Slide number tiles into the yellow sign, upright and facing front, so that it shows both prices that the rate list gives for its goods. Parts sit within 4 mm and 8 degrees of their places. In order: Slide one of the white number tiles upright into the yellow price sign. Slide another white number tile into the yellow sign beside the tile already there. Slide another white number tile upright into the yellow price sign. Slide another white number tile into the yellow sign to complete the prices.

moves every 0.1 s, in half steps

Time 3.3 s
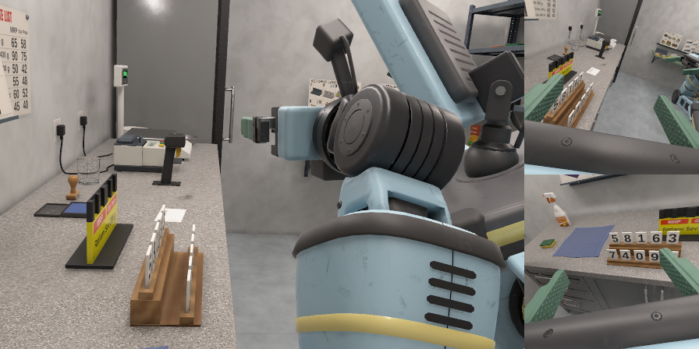C513 R549526496415529455454501589110e600581552 L510517388474507596596496526110e523578294

hold
hold
B500498502
B499495504
B498492506
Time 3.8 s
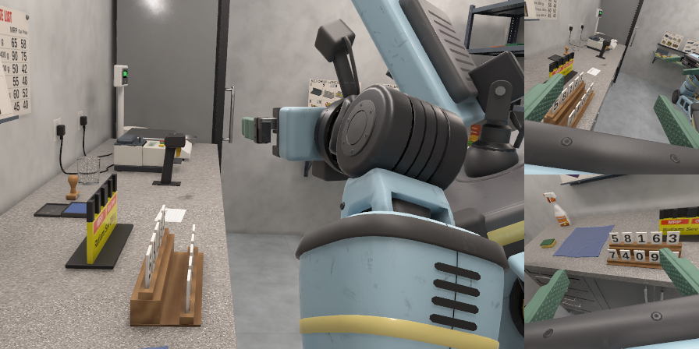C513 R548526497416529455453501588110e600581553 L510517388474507596596496527110e524578295

B498490507
B498487509
B498485512
B498483514
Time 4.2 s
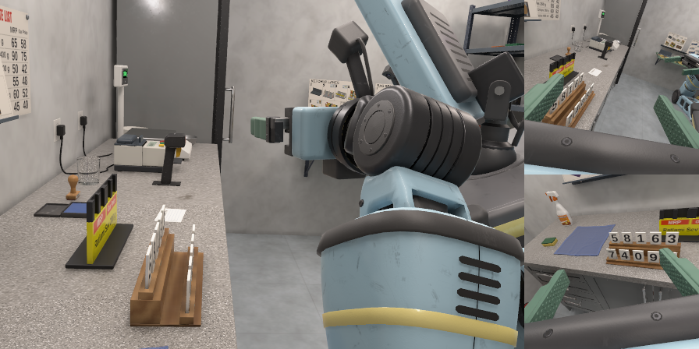C513 R548526500417529452451501587110e597581558 L512517391471507595596496529110e529578297

B497481515
B496479516
B496477518
B496475520
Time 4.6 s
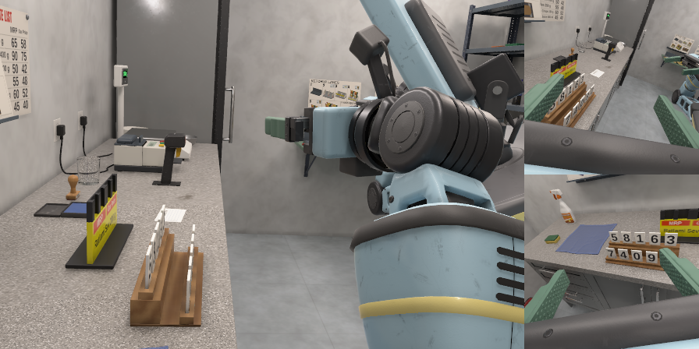C513 R546526506420529448446501584110e593581566 L517517395466507594594496535110e537578302

B496473521
B496471522
B496469523
B495467525
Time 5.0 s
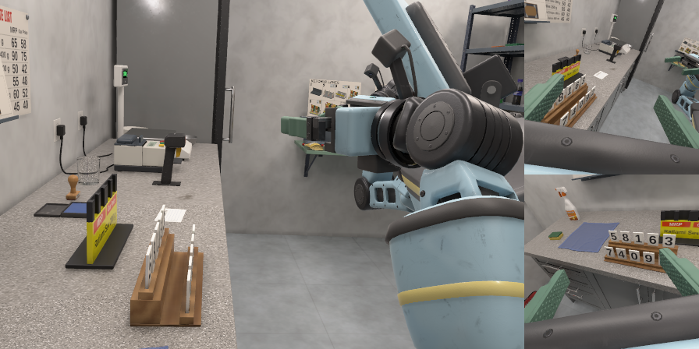C513 R543526514424529443440501580110e586581576 L521517401460507591591496541110e548578309

B495466526
B495465527
B495464528
B494462529
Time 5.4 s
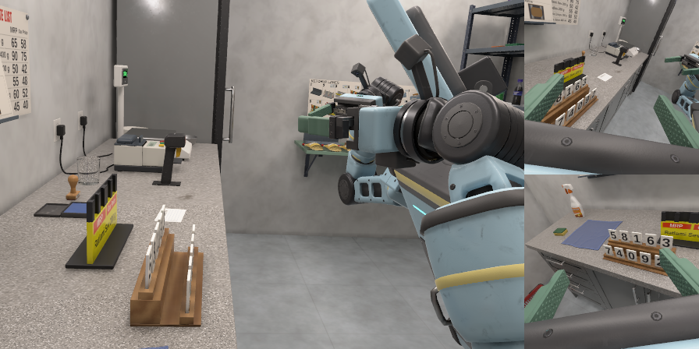C513 R539526523429529436434501575110e576581588 L526517409452507587587496548110e560578319

B494461530
B494461530
B495460531
B495460531
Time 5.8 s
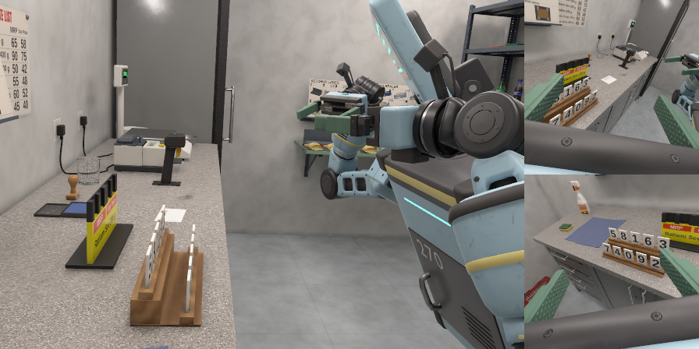C513 R533526533435529430427501569110e565581601 L531517418444507583583496556110e573578332

B494460531
B494459532
B494459532
B494459531
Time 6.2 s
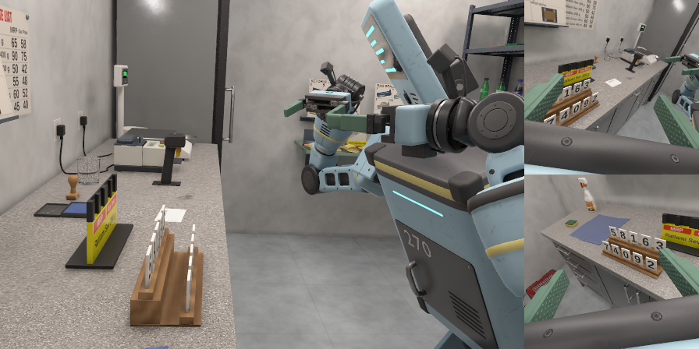C513 R527526542442529424421501561110e552581613 L536517427437507577577496564110e586578346

B494460531
B494460531
B494460531
B495461530
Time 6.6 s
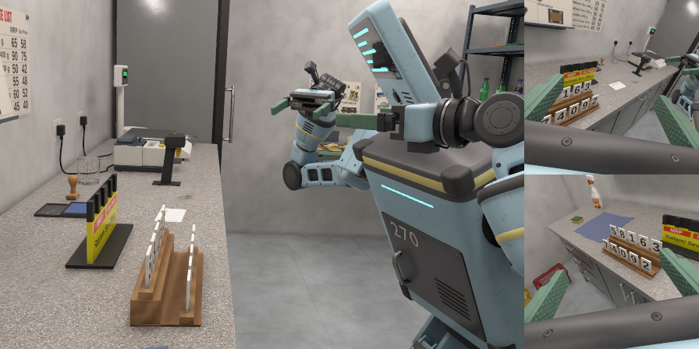C513 R519526551449529419416501554110e538581623 L539517437430507571571496571110e596578361

B495462529
B495463528
B495465527
B495466527
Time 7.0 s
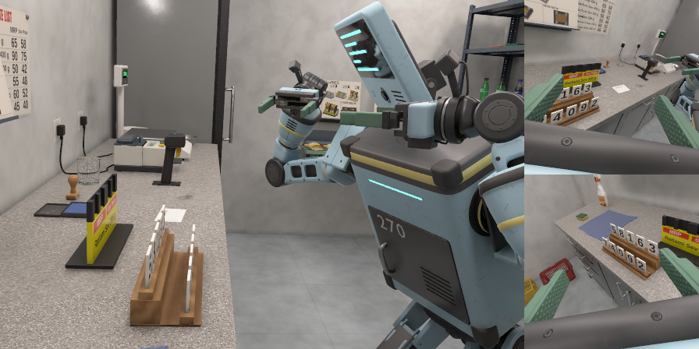C513 R512526558456529415411501546110e524581632 L541517446424507565564496576110e605578375

B495467526
B495468524
B495470523
B496472522
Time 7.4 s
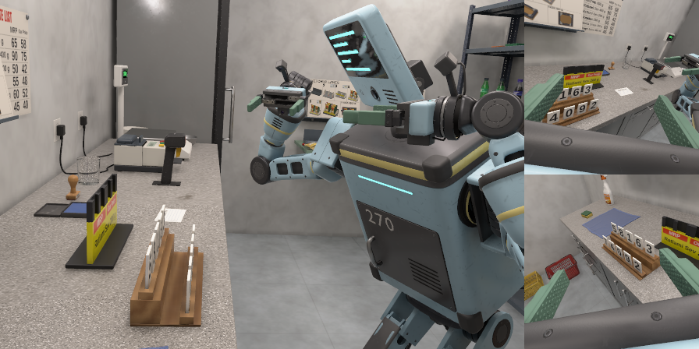C513 R505526563462529412408501540110e511581638 L542517454420507559559496581110e611578388

B496474520
B496476518
B496478517
B497480516
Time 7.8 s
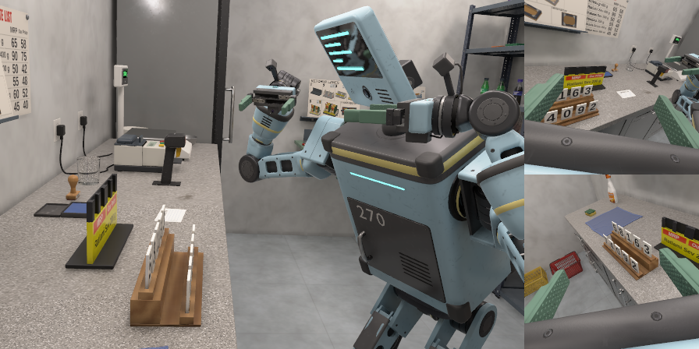C513 R500526567467529410406501535110e501581642 L543517460416507554554496584110e616578398

B497482514
B498485512
B498487510
B498489508
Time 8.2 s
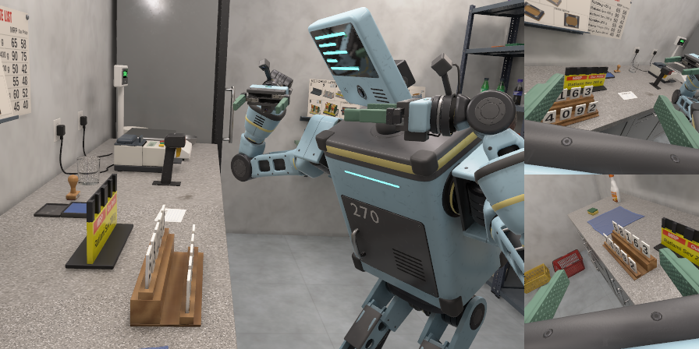C513 R496526569470529409405501532110e495581645 L543517464415507552552496586110e618578405

B498492506
B499494505
hold
hold
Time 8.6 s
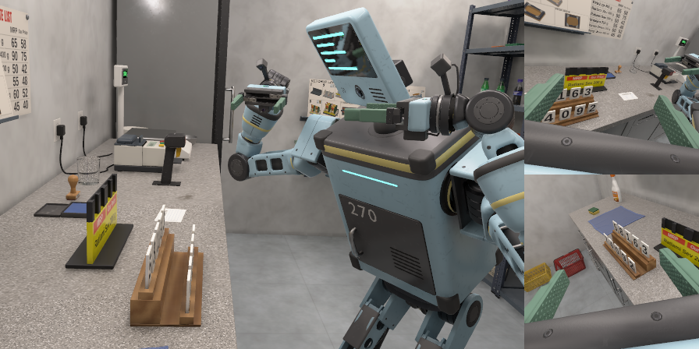C513 R495526570471529409405502530110e492581646 L543517465414507550550496586110e619578408

hold
hold
hold
hold
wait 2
